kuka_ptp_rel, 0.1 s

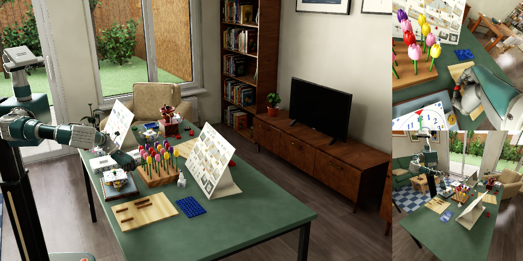R joints 88 17 -117 110 40 -79 133, 493 47 900, 6 16 -98, 93 -36 -1, 3, tips 18 33 106, 19 58 108, 7 45 66, -10 41 60, -21 41 54. Torso joints 751. Base. Camera 899 -1566 1787, -3 92 -38, 100 1 -4

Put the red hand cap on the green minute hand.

PTP_REL {A1 -0.97, A2 -1.85, A3 0.42, A4 1.94, A5 -0.88, A6 -2.66, A7 1.88}
GRIP(0.4)
